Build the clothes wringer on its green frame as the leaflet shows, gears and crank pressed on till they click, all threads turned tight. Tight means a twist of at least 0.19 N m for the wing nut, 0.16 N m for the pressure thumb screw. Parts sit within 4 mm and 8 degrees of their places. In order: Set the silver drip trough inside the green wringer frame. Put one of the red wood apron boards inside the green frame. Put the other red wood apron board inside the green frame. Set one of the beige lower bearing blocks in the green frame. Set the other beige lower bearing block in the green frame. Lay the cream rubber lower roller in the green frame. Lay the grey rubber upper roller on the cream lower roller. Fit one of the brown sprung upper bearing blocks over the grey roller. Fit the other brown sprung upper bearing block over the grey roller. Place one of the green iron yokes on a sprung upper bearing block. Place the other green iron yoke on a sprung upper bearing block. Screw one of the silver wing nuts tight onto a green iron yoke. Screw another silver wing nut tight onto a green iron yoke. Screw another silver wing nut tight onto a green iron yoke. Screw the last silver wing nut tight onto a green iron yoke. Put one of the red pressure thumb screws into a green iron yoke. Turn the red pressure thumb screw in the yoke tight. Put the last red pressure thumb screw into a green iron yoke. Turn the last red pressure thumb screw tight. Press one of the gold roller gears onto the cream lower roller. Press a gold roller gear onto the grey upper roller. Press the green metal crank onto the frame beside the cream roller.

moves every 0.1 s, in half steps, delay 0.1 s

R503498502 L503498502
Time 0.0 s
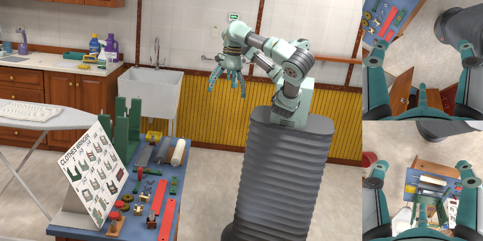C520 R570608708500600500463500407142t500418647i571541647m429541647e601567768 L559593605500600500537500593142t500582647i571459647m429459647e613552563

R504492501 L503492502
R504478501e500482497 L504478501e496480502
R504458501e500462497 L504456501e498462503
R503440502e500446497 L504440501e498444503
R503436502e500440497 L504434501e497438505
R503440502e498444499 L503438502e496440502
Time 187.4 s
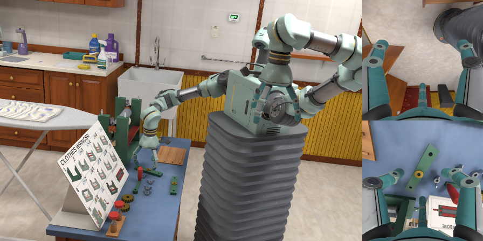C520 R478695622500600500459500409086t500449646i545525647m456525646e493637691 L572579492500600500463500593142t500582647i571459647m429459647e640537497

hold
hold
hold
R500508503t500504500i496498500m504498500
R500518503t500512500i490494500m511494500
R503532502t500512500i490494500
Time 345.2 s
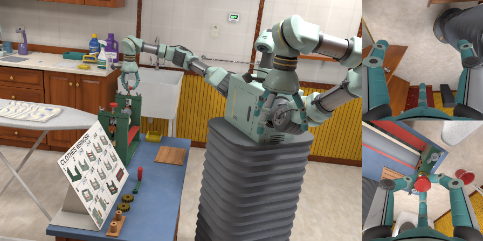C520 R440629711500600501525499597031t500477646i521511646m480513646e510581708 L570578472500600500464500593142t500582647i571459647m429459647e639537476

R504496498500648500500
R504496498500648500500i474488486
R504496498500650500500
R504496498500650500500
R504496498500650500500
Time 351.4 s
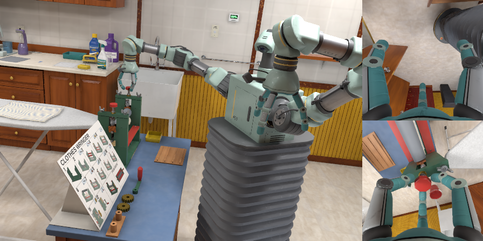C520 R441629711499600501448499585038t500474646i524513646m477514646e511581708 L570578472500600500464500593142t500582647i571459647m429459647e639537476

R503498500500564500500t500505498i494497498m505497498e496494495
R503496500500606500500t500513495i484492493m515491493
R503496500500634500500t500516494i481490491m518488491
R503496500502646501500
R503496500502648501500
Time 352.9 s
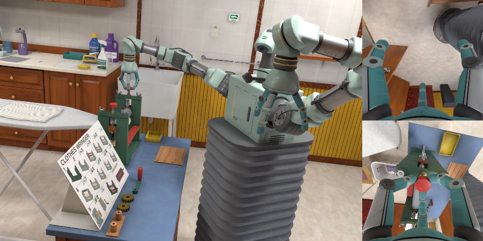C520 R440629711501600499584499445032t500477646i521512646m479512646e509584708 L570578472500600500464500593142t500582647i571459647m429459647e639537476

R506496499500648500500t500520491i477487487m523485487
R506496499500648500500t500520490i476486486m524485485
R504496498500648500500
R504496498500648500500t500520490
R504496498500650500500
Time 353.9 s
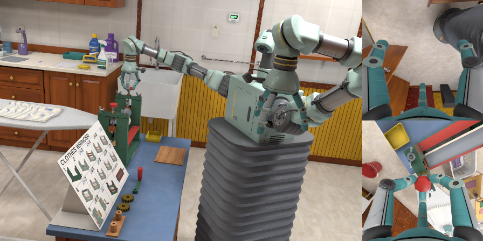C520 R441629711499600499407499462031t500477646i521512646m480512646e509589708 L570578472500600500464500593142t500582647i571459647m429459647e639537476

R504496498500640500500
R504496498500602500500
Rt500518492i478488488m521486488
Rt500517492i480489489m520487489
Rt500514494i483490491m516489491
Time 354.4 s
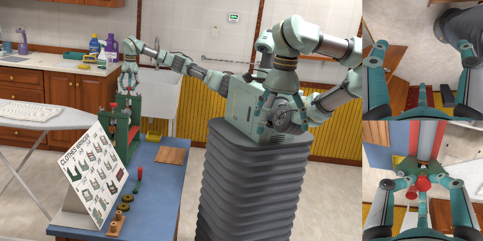C520 R441629711499600500411499546031t500477646i521512646m480512646e509590708 L570578472500600500464500593142t500582647i571459647m429459647e639537476

hold
Rt500511496i487492494m513491494
R503496500500498500500t500504498i495497498m505497498
R503496500500488500500t500499500i501500500m499500500
R503496500500448500500t500498500i501501500m498501500
R503496500500402500500t500497500i502501500m498501500
R503498500500366500500i502501500m498502500
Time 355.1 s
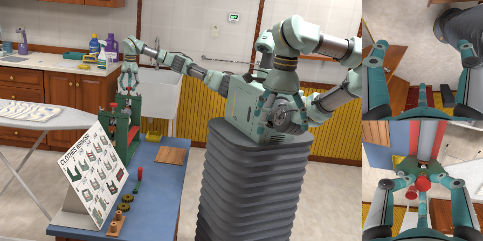C520 R441629711499600500408499540036t500475646i523513646m477513646e509590708 L570578472500600500464500593142t500582647i571459647m429459647e639537476

R503498500500352500500
R503496500500350500500t500499500
R503496500499350502500t500498500i501500500m499501500
R504496498499350502500i501501500
R504496498500350500500m499500500
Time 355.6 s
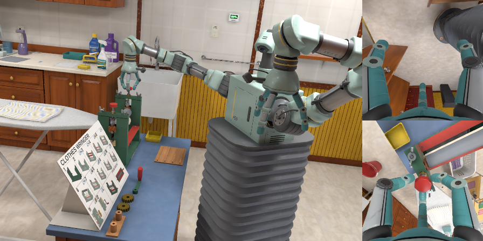C520 R441629711499600499419499441041t500472646i525514646m475514646e509588708 L570578472500600500464500593142t500582647i571459647m429459647e639537476

R504496498500348500500t500499500
R501496498500348500500i501500500m499500500
R503496500500348500500
R503496500500350500500
R503496500500350500500
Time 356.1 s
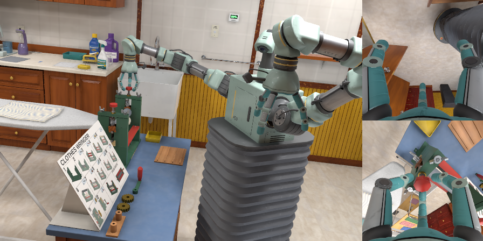C520 R441629711501600499517499401043t500470646i526515646m474515646e509586708 L570578472500600500464500593142t500582647i571459647m429459647e639537476

R503496500500350500500e496484495
R503496500499350502500
R503496500499350502500
R504498498500350500500
R504498498500350500500
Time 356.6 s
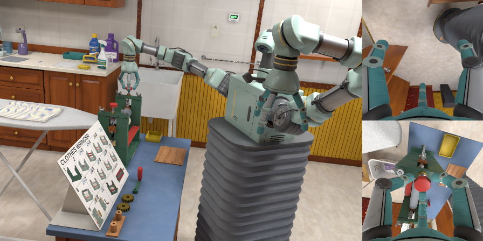C520 R441629711501600500595499470044t500470646i526515646m474515646e509584707 L570578472500600500464500593142t500582647i571459647m429459647e639537476

R504496498500348500500
R503496500500348500500
R503496500500348500500
R503496500500350500500
R503496500500350500500
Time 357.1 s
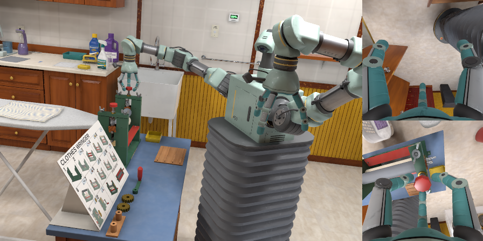C520 R441629711501600501569498572044t500470646i526515646m474515646e510582708 L570578472500600500464500593142t500582647i571459647m429459647e639537476

R504496498500350500500
R504496498498350499500
R503496500498358499500
R503496500500398500500
hold
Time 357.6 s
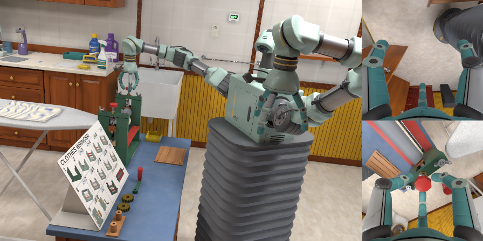C520 R441629711500600501467499594044t500470646i526515646m474515646e511581708 L570578472500600500464500593142t500582647i571459647m429459647e639537476

hold
hold
hold
R503498500500502500500t500503500i497498500m503498500
R503498500500506500500t500508500i494497500m506497500
R503496500500512500500t500505499i493496498m507496498
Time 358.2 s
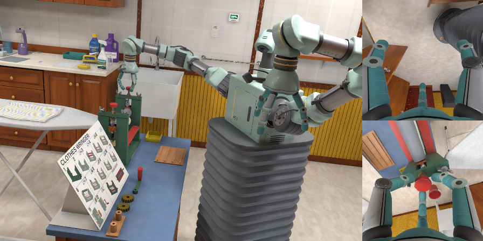C520 R441629711499600501446498584042t500471646i526514646m475514646e511581708 L570578472500600500464500593142t500582647i571459647m429459647e639537476

R503496500500526500500t500501500i498499500m502499500
R503496500500564500500t500504498i494497498m505497498
R504496498500604500500t500513495i484492493m515491493
R504496498500634500500t500521491i475487486m524485486
R504496498500646500500t500521490i475486485m524484485
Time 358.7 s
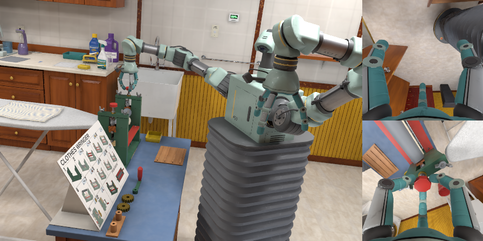C520 R441629711500600501475499597033t500476646i521512646m479513646e510581708 L570578472500600500464500593142t500582647i571459647m429459647e639537476

R503496500502648501500
R503496500502648501500e496498495
R503496500502648501500t500520491
R503494500502648501500
R504496501500648500500
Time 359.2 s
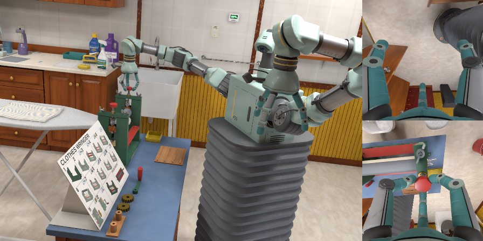C520 R441630711501600501573499568031t500477646i521512646m480513646e510582707 L570578472500600500464500593142t500582647i571459647m429459647e639537476

R504496501500648500500
R506496499500648500500
R506496499502650501500
R504496498500650500500m523483486
R506496499500648500500
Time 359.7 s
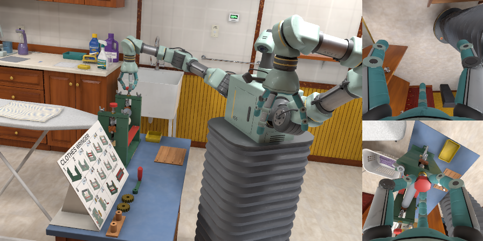C520 R441630711501600500594499466031t500477646i521511646m480512646e509584708 L570578472500600500464500593142t500582647i571459647m429459647e639537476

R506496499500648500500
R503496500501648498500
R503496500501648498500
R504496498500648500500t500518492i479488488m521485488
R506496499500648500500t500515494i482490491m517486491
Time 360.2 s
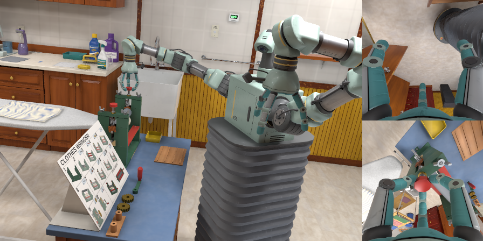C520 R441630711500600499514499401031t500476646i520512646m480512646e509586708 L570578472500600500464500593142t500582647i571459647m429459647e639537476

R506496499500650500500t500516493i481489490m518486490
R503496500500650500500t500518491i479487488m521484487
R503496500500648500500t500520490i477486486m524483485
R503496500500648500500
R506496499500648500500t500517492i480488489m519485488
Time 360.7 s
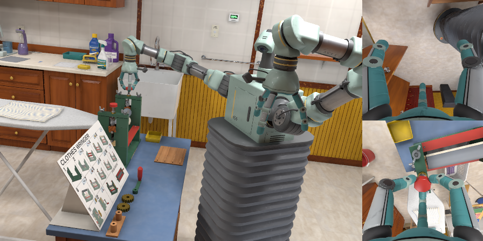C520 R441630711499600499418499442031t500476646i520512646m480512646e509588708 L570578472500600500464500593142t500582647i571459647m429459647e639537476

R504496498500648500500
R504496498500640500500t500519491i478486487m522483486
R504496498500600500500t500520491i476486486m523483486
R506496499500554500500
Rm523483485
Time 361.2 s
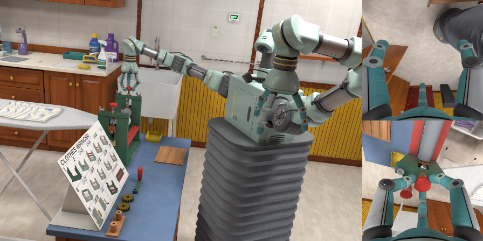C520 R441630711499600500408499539031t500477646i520512646m480512646e509590708 L570578472500600500464500593142t500582647i571459647m429459647e639537476

hold
hold
R506496499500496500500t500515493i482489490m518486490
R506496499500488500500t500505498i494496497m506495497
R504496498500448500500t500499500i501500500m499500500
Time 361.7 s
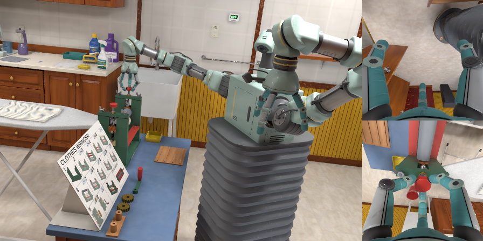C520 R441630711499600500411499546031t500476646i520512646m479512646e509591708 L570578472500600500464500593142t500582647i571459647m429459647e639537476

R503496500500406500500t500498500i502501500m498501500
R503496500499374502500t500497500i502501500m498501500
R503496500499362502500i502500500e503484500
R503496500500360500500m499501500
R503496500500358500500t500499500m499501500
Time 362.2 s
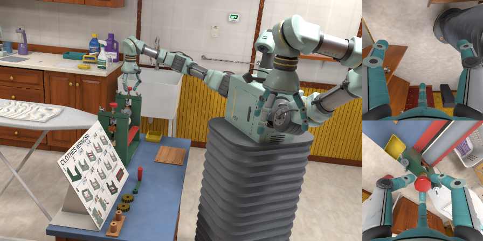C520 R441630711499600499403499474038t500473646i523514646m476513646e509589708 L570578472500600500464500593142t500582647i571459647m429459647e639537476

R503496500500358500500t500499500i501501500m499501500
R503496500500358500500t500498500i502501500m499501500
R504496498500358500500m499501500
R504496498500360500500t500499501
R503496500500360500500t500499501
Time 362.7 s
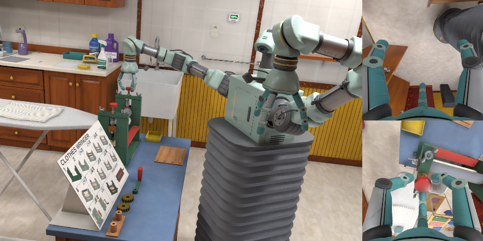C520 R441630711500600499473499404042t500471646i525515646m475515646e509587708 L570578472500600500464500593142t500582647i571459647m429459647e639537476

R503496500500360500500m499500500
R503496500500358500500
R503496500500358500500
R503496500500358500500
R504496498500360500500
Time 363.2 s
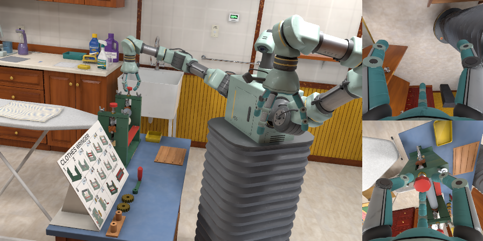C520 R441630711501600500569499428044t500470647i526515646m474515646e509585707 L570578472500600500464500593142t500582647i571459647m429459647e639537476

R504498498500360500500
R504498498500358500500
R501496498498358499500
R503496500498358499500
R503496500499360502500
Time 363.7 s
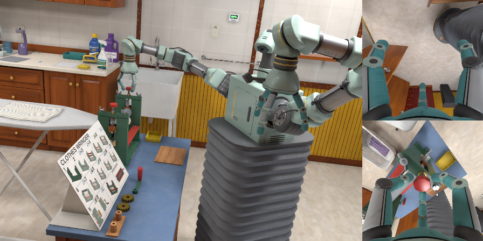C520 R441630711502600501597498523044t500470647i526515646m474515646e509584707 L570578472500600500464500593142t500582647i571459647m429459647e639537476

R503496500499360502500
R503496500499360502500
R503496500500366500500
R504496498500404500500
hold
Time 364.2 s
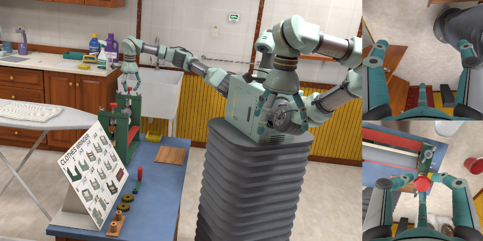C520 R441630711500600501532499595044t500470647i526515646m474515646e510582708 L570578472500600500464500593142t500582647i571459647m429459647e639537476

R504496498500484500500
hold
hold
R503498500500502500500t500505500i497498501m503498501
R503498500500506500500i492495501m509495501
R503496500500514500500t500506500i496498500m504498500
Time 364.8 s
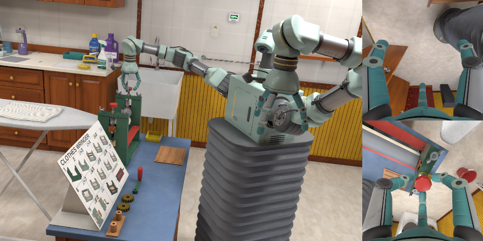C520 R441630711500600501519499598042t500471647i525515646m475515646e510582708 L570578472500600500464500593142t500582647i571459647m429459647e639537476

R503496500500526500500t500503500m506497500
R503496500500560500500t500511495i486492493m514492493
R503496500500596500500t500519491i475486486m524486486
R503496500502624501500t500523488i470484482m527483481
R503496500502634501500t500522489i471485483m526483482
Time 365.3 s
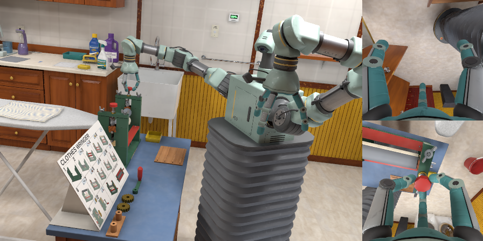C520 R441630711501600501547499588032t500476646i522511646m480512647e510583708 L570578472500600500464500593142t500582647i571459647m429459647e639537476

R503496500502636501500e495500497
R503496500500638500500
R503496500500638500500
R503496500500638500500
R504496501500638500500
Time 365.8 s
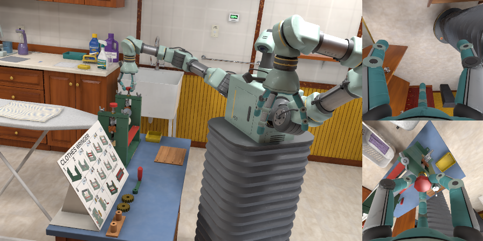C520 R441630711501600500600499508031t500476646i521511646m480512646e509583707 L570578472500600500464500593142t500582647i571459647m429459647e639537476

R504496501500636500500
R504496501500636500500
R506496499500638500500
R506496499500638500500
R506496499501638498500
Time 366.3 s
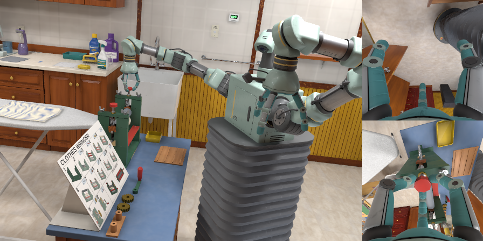C520 R441630711501600499560499420031t500476646i521511646m480512647e509585708 L570578472500600500464500593142t500582647i571459647m429459647e639537476

R506496499501636498500t500523488i470485482m528482481
R504496498501638498500t500526486i467483478m532480477
R504496498500638500500t500529484i465481475m535479474
R504496498500638500500t500530483i464480473m536478472
R504496498500636500500t500525487i469483479m531481478
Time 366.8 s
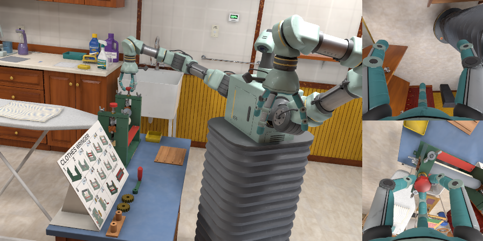C520 R441630711500600499464499407031t500477646i520512646m480512646e509587708 L570578472500600500464500593142t500582647i571459647m429459647e639537476

R504494498500630500500t500524488i468485480m529480479
R504494498500594500500t500527485i464484476m531477476
Rt500529483i460484472m532474473
R505494496500518500500i458487472m528471473
R505494496i457489472m527468473
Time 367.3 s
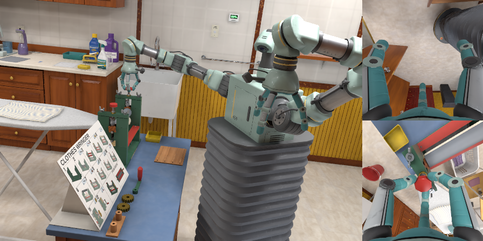C520 R441630712499600499408499460031t500477646i524506646m486517646e509589708 L570578472500600500464500593142t500582647i571459647m429459647e639537476

Rm527467473
Ri457490472m527466473
Rt500522489i465489479m525473479
Rt500508497i487497496m509491496
Rt500499500i501500500m499500500
Rt500498500i502501500m498501500
Rt500497500i503502500m498501500
Rt500496500i503502500m498501499
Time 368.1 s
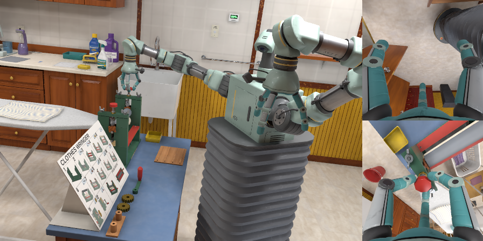C520 R441630711499600499408499461035t500475646i525507646m483520647e509589709 L570578472500600500464500593142t500582647i571459647m429459647e639537476

Rt500488500i508509500m486503499
Rt500488501i508510501m484502500
Ri506509500m487500500
hold
Rm498499500
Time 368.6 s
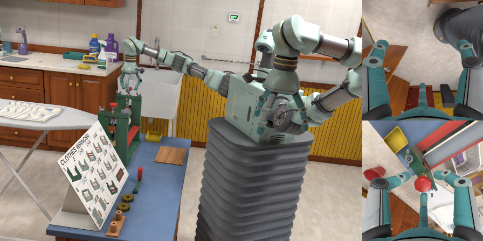C520 R441630711499600499408499462060t500462647i533517647m468521646e509589708 L570578472500600500464500593142t500582647i571459647m429459647e639537476

Rt500499500i500501500
R504494498i500501500
R505476493500496500500
R506458485500488500500
R511452464502466501500
R517462438502444501500
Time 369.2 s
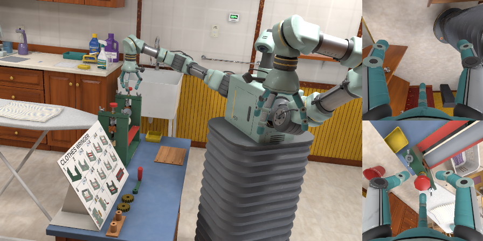C520 R441627710499600499409499460063t500461647i534519646m466520646e509588708 L570578472500600500464500593142t500582647i571459647m429459647e639537476

R523474416502424501500
R527482404500412500500e508488503
R529484398501406498500
R529484398501406498500
R528484395500406500500
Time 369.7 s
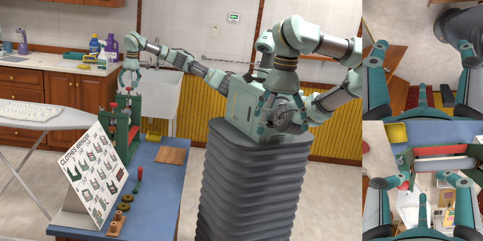C520 R445622694499600500442499419063t500461647i534519646m466520646e511585709 L570578472500600500464500593142t500582647i571459647m429459647e639537476

R527484397500406500500
R529484398500406500500
R529486398500406500500
R528490399500406500500
R525496400500404500500
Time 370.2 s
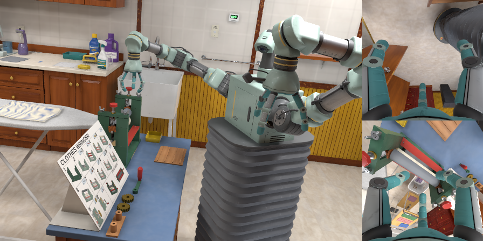C520 R450619672499600500508500400063t500461647i534519646m466520646e508582706 L570578472500600500464500593142t500582647i571459647m429459647e639537476

R524502401500404500500
R522510403501406498500
R519518405500406500500
R515526407500406500500
R513534409500406500500
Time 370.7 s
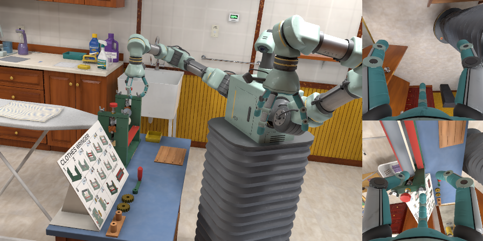C520 R455620651499600501571501429063t500461647i534519646m466520646e502580700 L570578472500600500464500593142t500582647i571459647m429459647e639537476

R512542410500406500500
R510548414500406500500
R509554415500406500500
R506558416500406500500
R507560414500406500500
